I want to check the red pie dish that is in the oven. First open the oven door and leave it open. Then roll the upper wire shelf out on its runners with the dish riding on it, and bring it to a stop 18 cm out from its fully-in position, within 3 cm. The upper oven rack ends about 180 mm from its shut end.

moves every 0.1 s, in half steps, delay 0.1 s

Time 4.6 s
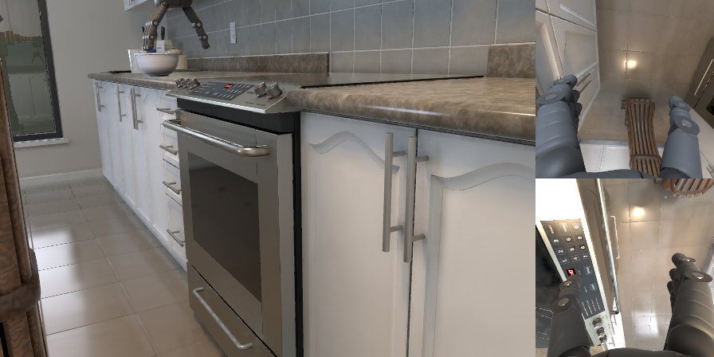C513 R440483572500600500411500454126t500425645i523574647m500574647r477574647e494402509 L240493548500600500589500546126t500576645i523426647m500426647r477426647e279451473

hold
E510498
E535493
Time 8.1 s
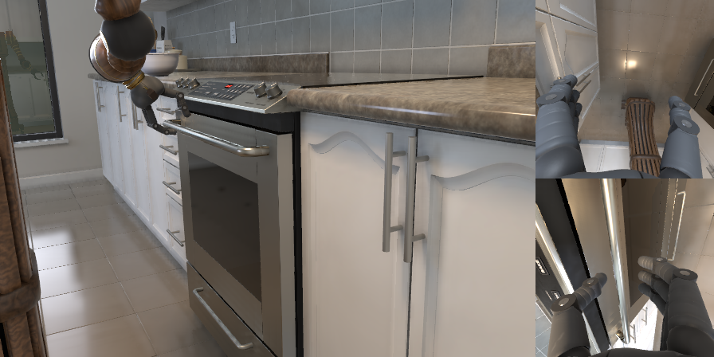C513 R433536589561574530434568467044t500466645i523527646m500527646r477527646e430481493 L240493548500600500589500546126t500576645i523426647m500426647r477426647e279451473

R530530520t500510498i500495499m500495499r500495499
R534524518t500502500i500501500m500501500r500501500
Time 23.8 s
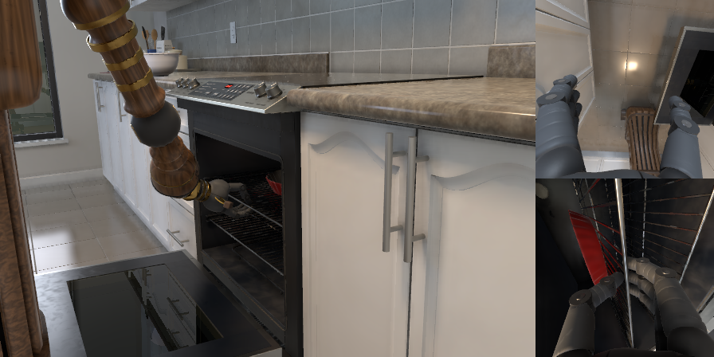C513 R477599601574542553462591481001t500490644i523507646m500508646r477510646e439524501 L240541548500600500589500546126t500576645i523426647m500426647r477426647e279499473

R447500473
R437500468
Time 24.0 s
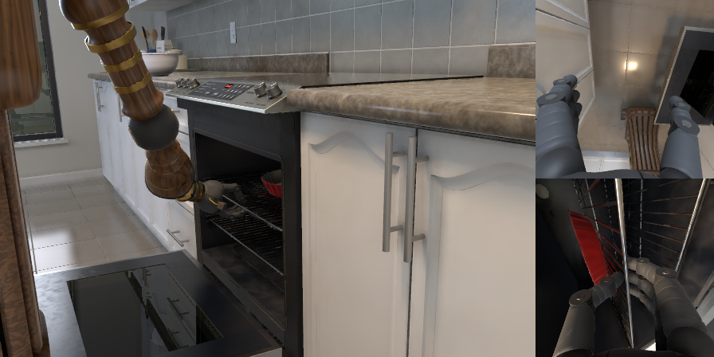C513 R472599599574542553462591481001t500490644i523507646m500508646r477510646e438526498 L240541548500600500589500546126t500576645i523426647m500426647r477426647e279499473

R434500466
R432500465
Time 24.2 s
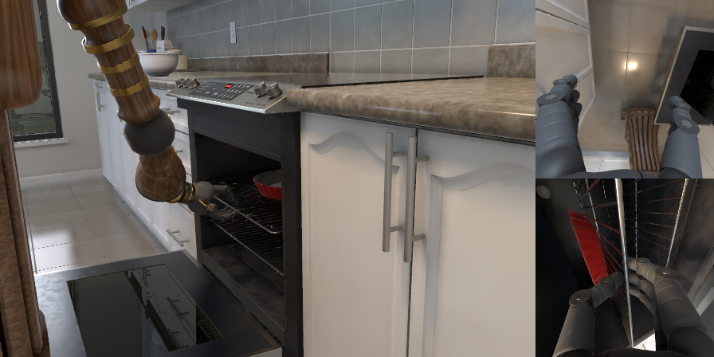C513 R466599596574542553462591481001t500490644i523507646m500508646r477510646e437528495 L240541548500600500589500546126t500576645i523426647m500426647r477426647e279499473

R430500465
R430500465
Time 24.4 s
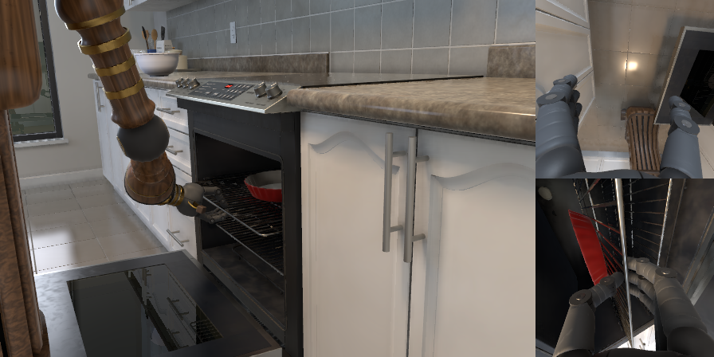C513 R459599592574542553462591481001t500490644i523507646m500508646r477510646e435530491 L240541548500600500589500546126t500576645i523426647m500426647r477426647e279499473

R432500465
R435500468
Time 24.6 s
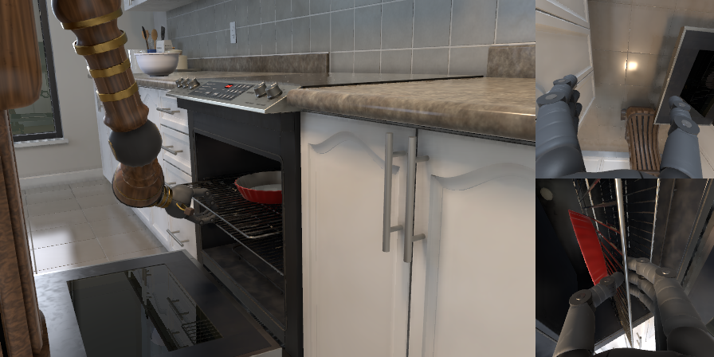C513 R452599589574542553462591481001t500490644i523507646m500508646r477510646e431531487 L240541548500600500589500546126t500576645i523426647m500426647r477426647e279499473

R443500473
R452500478
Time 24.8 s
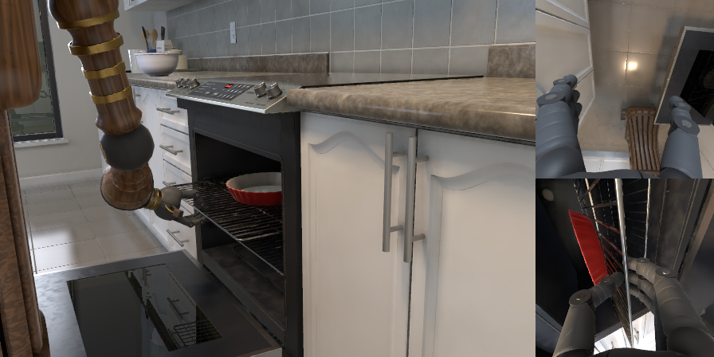C513 R445599585574542553462591481001t500490644i523507646m500508646r477510646e428533484 L240541548500600500589500546126t500576645i523426647m500426647r477426647e279499473

R464500483
R475500489
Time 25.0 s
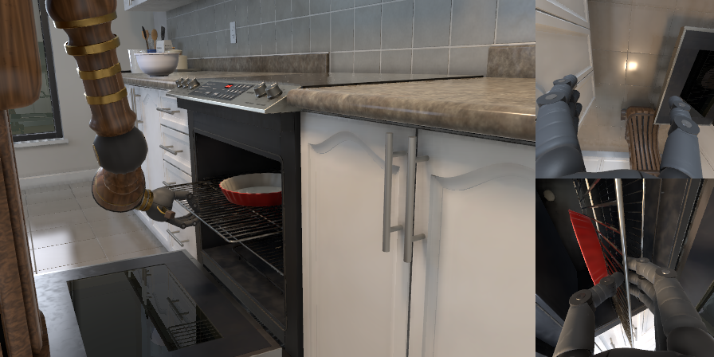C513 R441599583574542553462591481001t500490644i523507646m500508646r477510646e426534482 L240541548500600500589500546126t500576645i523426647m500426647r477426647e279499473

R485500494
hold
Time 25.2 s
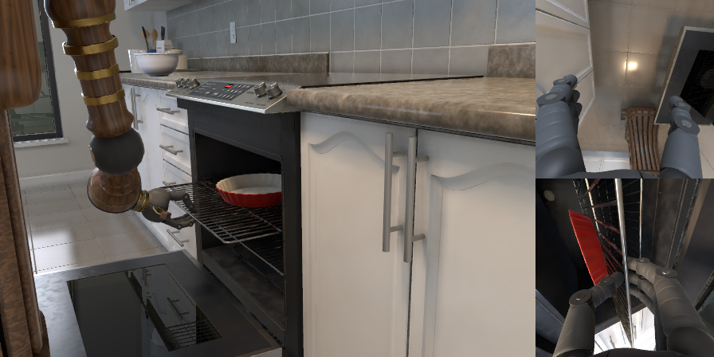C513 R439599582574542553462591481001t500490644i523507646m500508646r477510646e424534481 L240541548500600500589500546126t500576645i523426647m500426647r477426647e279499473

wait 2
R494500499t500512494i500492497m500493497r500494498
R492500497t500501500i500499500m500499500r500499500
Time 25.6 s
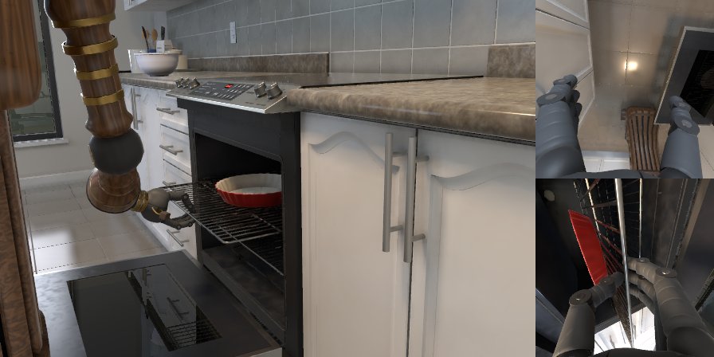C513 R439599582574542553462591481001t500490644i523507646m500508646r477510646e424534481 L240541548500600500589500546126t500576645i523426647m500426647r477426647e279499473

Rt500499500i500501500m500501500r500501500
R490500497t500498500i500503500m500503500r500503500
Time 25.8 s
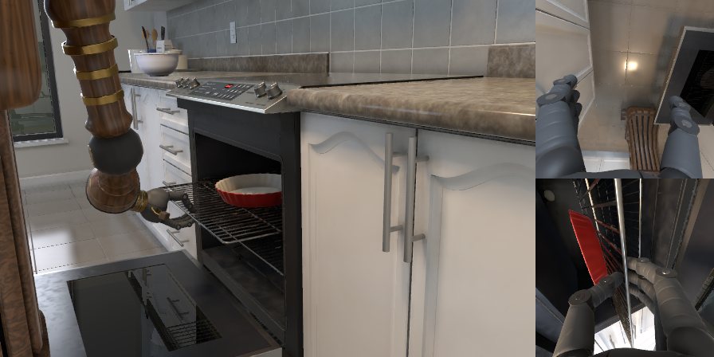C513 R439599582574542553462591481003t500488644i523507647m500509647r477511646e424534481 L240541548500600500589500546126t500576645i523426647m500426647r477426647e279499473

R479496491498500504500t500497499i500504499m500504499r500504499
R468492484497500506500t500493500i500510500m500508500r500507500
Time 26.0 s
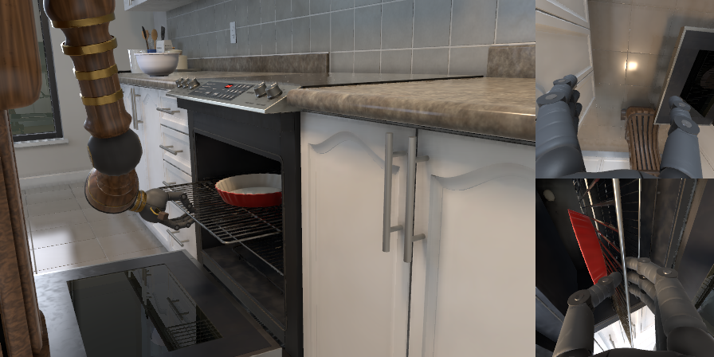C513 R437599582574542553462590481006t500487644i523509647m500511647r477513646e423534480 L240541548500600500589500546126t500576645i523426647m500426647r477426647e279499473

R460484477495500509500t500484500i500516499m500516500r500515500
R455476474492500515500t500478501i500522500m500518501r500520501
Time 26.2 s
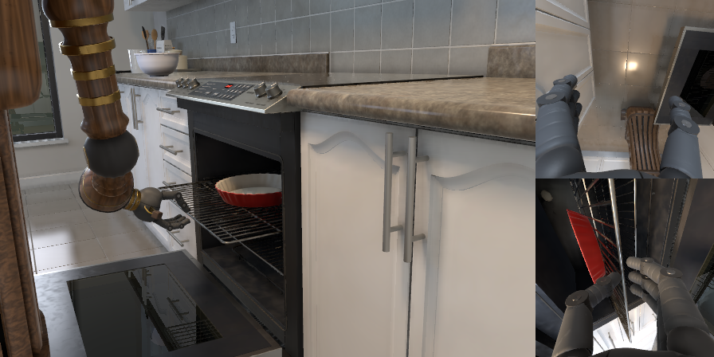C513 R433598579572545552459589479014t500483644i523514647m500515646r477516646e422535478 L240541548500600500589500546126t500576645i523426647m500426647r477426647e279499473

R457464477489500523500i500519500m500518500
R466454484486500529500
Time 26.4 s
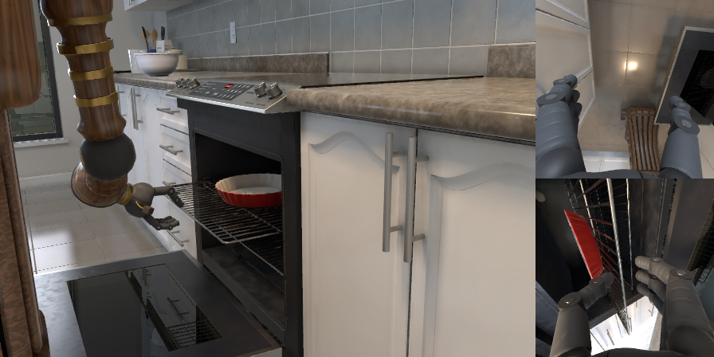C513 R428595576569552550453585476038t500471645i523527647m500527647r477529646e422535475 L240541548500600500589500546126t500576645i523426647m500426647r477426647e279499473

R471450486484500530500
R475450487484500528500r500502500
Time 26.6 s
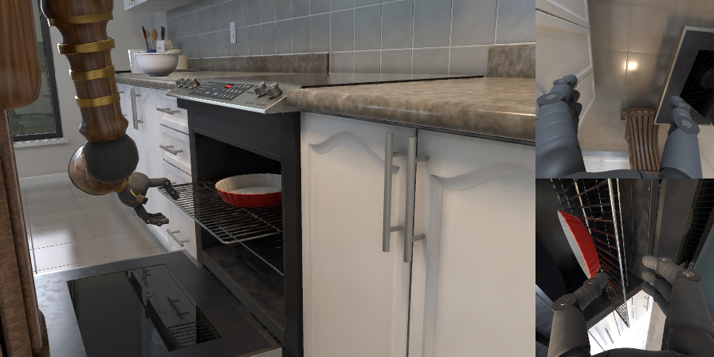C513 R424589575562562547444578472051t500465645i523534647m500534647r477534647e424535472 L240541548500600500589500546126t500576645i523426647m500426647r477426647e279499473

R481462490489500521500
R487474494492500515500
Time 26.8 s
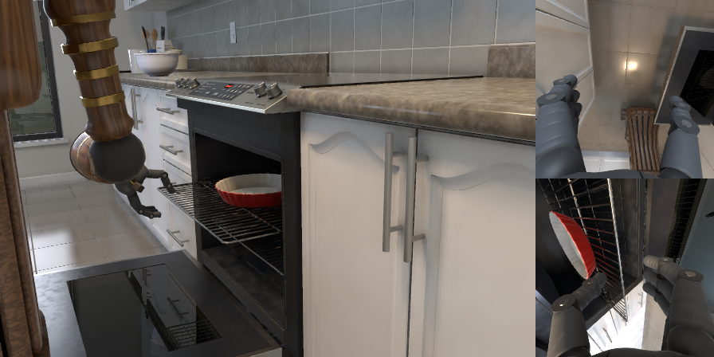C513 R421584573555571544436570468054t500464645i523535647m500535647r477535647e427535471 L240541548500600500589500546126t500576645i523426647m500426647r477426647e279499473

R492486497
hold
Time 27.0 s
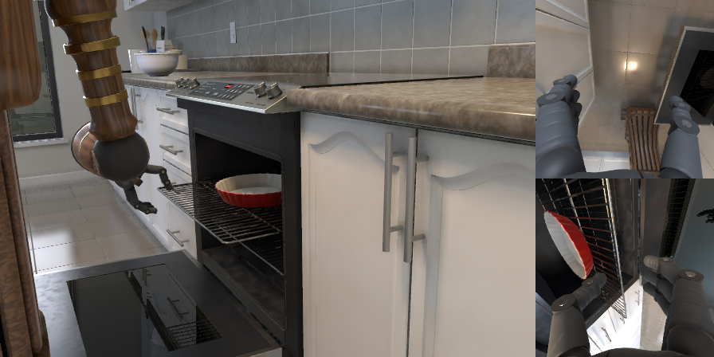C513 R420582573552575542433566466054t500463645i523535647m500535647r477535647e429535472 L240541548500600500589500546126t500576645i523426647m500426647r477426647e279499473

hold
hold
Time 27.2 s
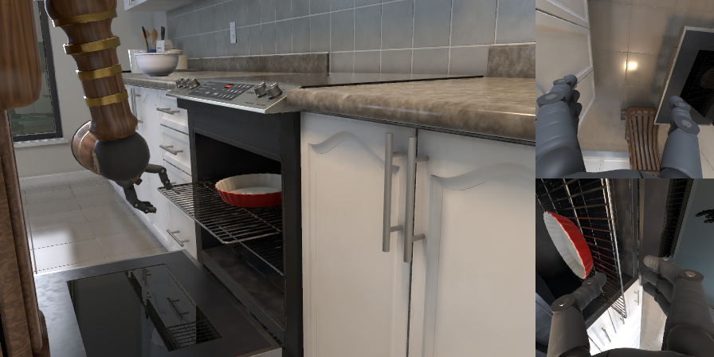C513 R420582572552575542433566466054t500463645i523535647m500535647r477535647e429535472 L240541548500600500589500546126t500576645i523426647m500426647r477426647e279499473

hold
hold
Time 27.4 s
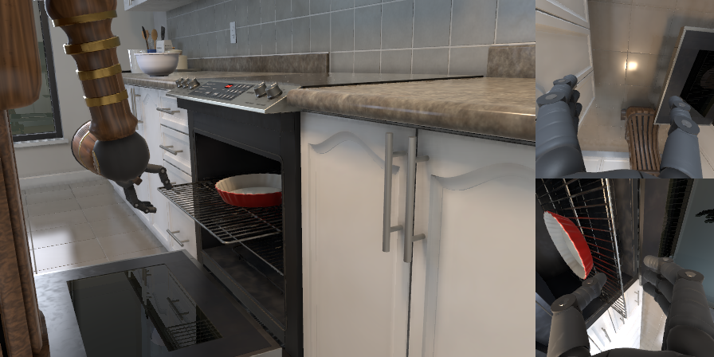C513 R420582573552575542433566466054t500463645i523535647m500535647r477535647e429535472 L240541548500600500589500546126t500576645i523426647m500426647r477426647e279499473

hold
hold
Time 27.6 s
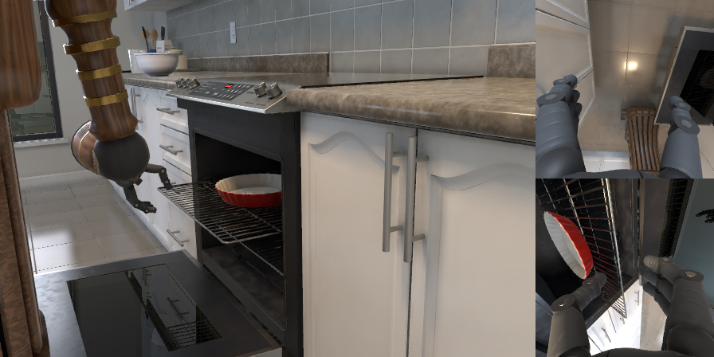C513 R420582573552575542433566466054t500463645i523535647m500535647r477535647e429535472 L240541548500600500589500546126t500576645i523426647m500426647r477426647e279499473

hold
hold
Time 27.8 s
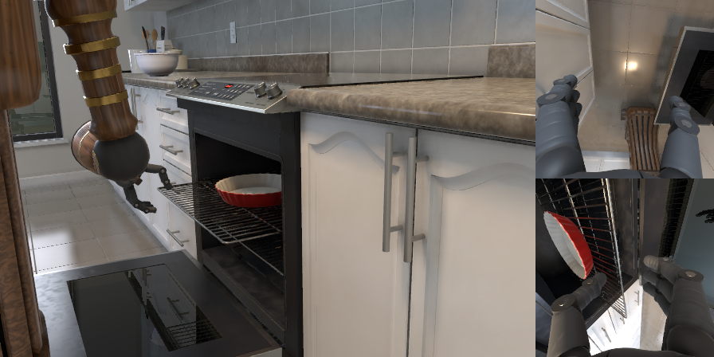C513 R420582573552575542433566466054t500463645i523535647m500535647r477535647e429535472 L240541548500600500589500546126t500576645i523426647m500426647r477426647e279499473

done
